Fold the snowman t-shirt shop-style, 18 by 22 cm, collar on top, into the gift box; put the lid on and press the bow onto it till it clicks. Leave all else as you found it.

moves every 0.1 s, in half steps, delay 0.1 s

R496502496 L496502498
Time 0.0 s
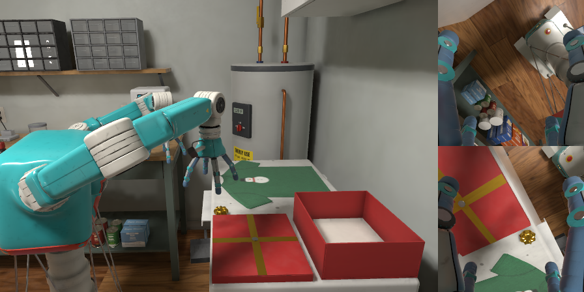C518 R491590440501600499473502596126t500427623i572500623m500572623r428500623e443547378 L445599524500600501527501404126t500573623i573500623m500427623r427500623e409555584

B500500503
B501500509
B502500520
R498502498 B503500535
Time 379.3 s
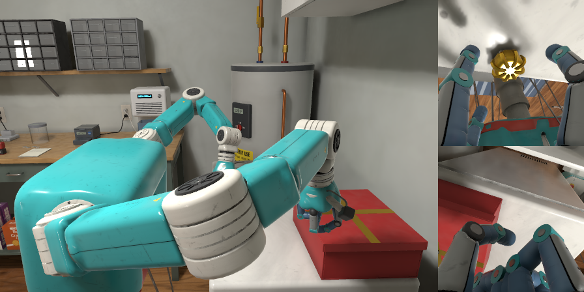C518 R548595383514598514413505550000t500497614i510500560m500502565r490500560e495549320 L498624479485593467592501460091t500554626i549500631m500450626r406500610e472550557

Ri504500464r494500462 Li491500501m500502499
Ri502500463r497500461 Lt500497499i491500500
Ri503500462r496500460 Li491500500m500502499
Ri504500464r496500461 Lt500497499i491500500m500503499
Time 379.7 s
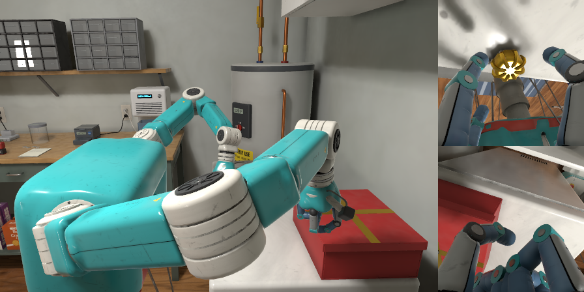C518 R548595383514598514413505550000t500497614i510500560m500502565r490500560e495549320 L498624479485593467592501460085t500550625i539500631m500452625r406500610e472550557

Ri502500463r495500460 Lt500496499i491500499
Ri503500462r494500462 Lt500496499i491500499m500503499
Ri504500464r496500461 Lt500496499i491500499m500503499
Ri502500463r496500460 Lt500496499i491500498m500503499
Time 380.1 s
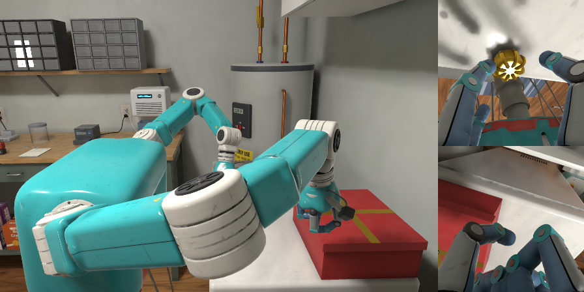C518 R548595384514598514413505550000t500497614i510500560m500502565r490500560e495549320 L498624479485593467592501460076t500546624i528500630m500456624r406500610e472550557

Ri503500462r494500462 Lt500496499i491500498m500503499
Ri504500464r497500461 Lt500498499i491500498
Ri502500463r496500460 Li491500498
Ri503500462r494500462 Lt500501500i491500497
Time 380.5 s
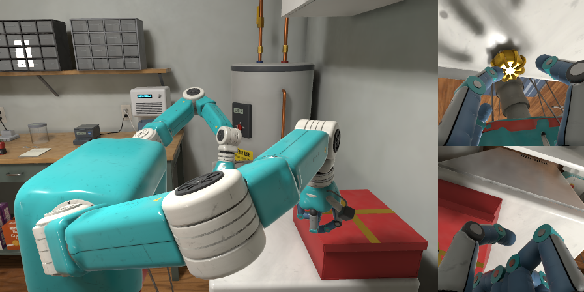C518 R548595383514598514413505550000t500497614i510500560m500502565r490500560e495549320 L498624479485593467592501460070t500542623i518500628m500459623r406500610e472550557

Ri504500464r497500461 Li492500497
Ri502500463r496500460 Li492500497
Ri503500462r496500461 Li492500496
Ri504500464r495500460 Li492500496
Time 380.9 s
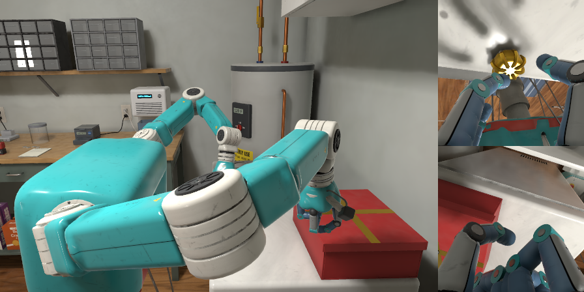C518 R548595383514598514413505550000t500497614i510500560m500502565r490500560e495549320 L498624479485593467592501460071t500543623i508500625m500459623r406500610e472550557

Ri502500463r494500462 Li492500496
Ri503500462r496500461 Li492500496
Ri504500464r496500460 Li493500495
Ri502500463r494500462 Li493500495
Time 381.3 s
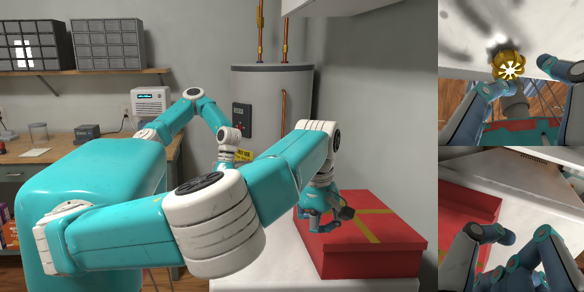C518 R548595383514598514413505550000t500497614i510500560m500502565r490500560e495549320 L498624479485593467592501460071t500543623i499500619m500459623r406500610e472550557

Ri503500462r497500461 Li493500495
Ri504500464r496500460 Li493500495
Ri502500463r494500462 Li493500495
Ri503500462r497500461 Li494500495
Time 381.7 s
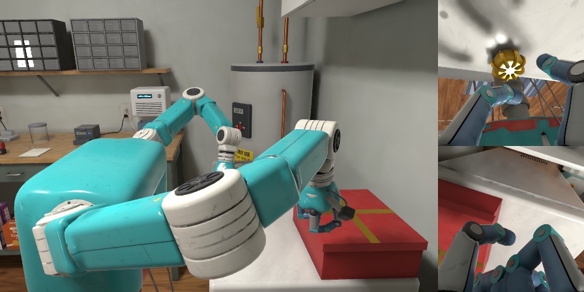C518 R548595383514598514413505550000t500497614i510500560m500502565r490500560e495549320 L498624479485593467592501460071t500543623i491500614m500459623r406500610e472550557

Ri504500464r496500460 Li496500496
Ri502500463r496500461
Ri503500462r495500460 Li498500497
Ri504500464r494500462
Ri502500463r496500461 Li499500498
Ri503500462r496500460 Li499500498
Ri504500464r494500462 Li499500498
Ri502500463r497500461 Li499500498
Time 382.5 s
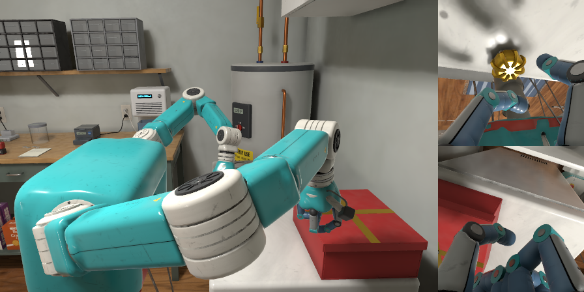C518 R548595383514598514413505550000t500497614i510500560m500502565r490500560e495549320 L498624479485593467592501460071t500543623i485500605m500459623r406500610e472550557

Ri503500462r496500460 Li499500498
Ri504500464r494500462 Li499500498
Ri502500463r497500461 Li499500498
Ri503500462r496500460 Li499500498
Ri504500464r496500461 Li499500498
Ri502500463r495500460 Li499500498
Ri503500462r494500462 Li499500498
Ri504500464r496500461 Li499500498
Ri502500463r496500460 Li499500498
Ri503500462r494500462 Li500500498
Ri504500464r497500461 Li500500498
Ri502500463r496500460 Li500500498
Ri503500462r494500462 Li499500497
Ri504500464r497500461 L498500498
Ri502500463r496500460 L498504496i499500497
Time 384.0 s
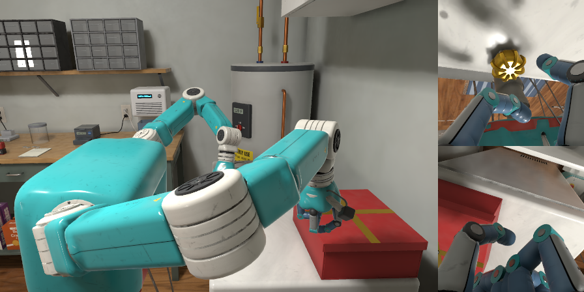C518 R548595384514598514413505550000t500497614i510500560m500502565r490500560e495549320 L498624479485593467592500460071t500543623i483500598m500459623r406500610e473550556

Ri503500462r496500461 L498512496
Ri504500464r495500460 L498516496i500500498
Ri502500463r494500462 L495518494i500500498e510500495
Ri503500462r496500461 L495520494i500500498e511500493
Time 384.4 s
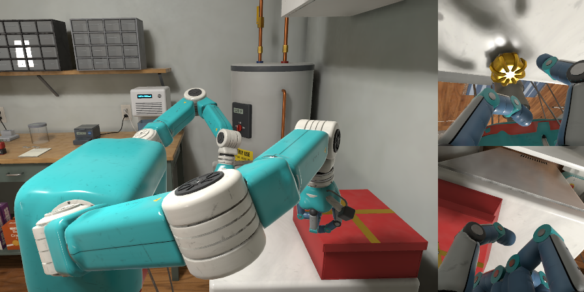C518 R548595384514598514413505550000t500497614i510500560m500502565r490500560e495549320 L498627478485593467592501460071t500543623i482500595m500459623r406500610e475550555

Ri504500464r496500460 L497520494i500500497
Ri502500463r494500462 L498520496
Ri503500462r497500461 L498520498i500500497
Ri504500464r496500460 L498518498i500500497
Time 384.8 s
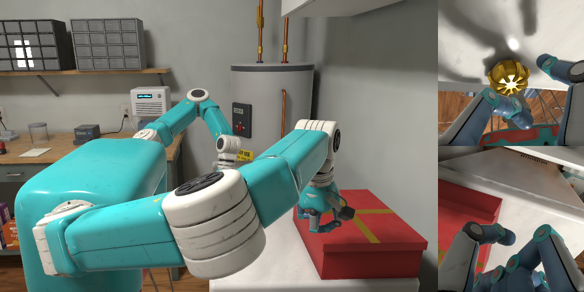C518 R548595384514598514413505550000t500497614i510500560m500502565r490500560e495549320 L498632477485593467592501460071t500543623i482500592m500459623r406500610e477552554

Ri502500463r494500462 L498514498i500500497
Ri503500462r497500461 L500510500i500500497
Ri504500464r496500460 L498506500i500500497
Ri502500463r496500461 L498500500i500500497
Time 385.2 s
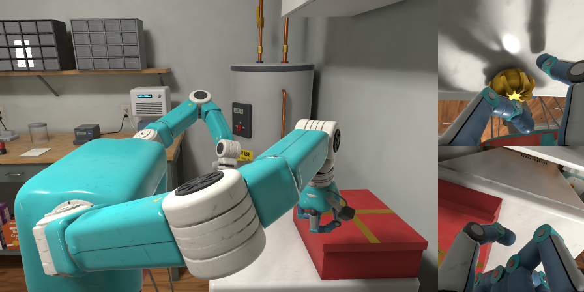C518 R548595383514598514413505550000t500497614i510500560m500502565r490500560e495549320 L498635477485593467592501460071t500543623i482500588m500459623r406500610e479553554

Ri503500462r495500460 Li500500497
Ri504500464r494500462 Li500500497
Ri502500463r496500461 Li500500497
Ri503500462r496500460 Lt500492501i500500497m500504501
Ri504500464r494500462 Lt500496502m500503501
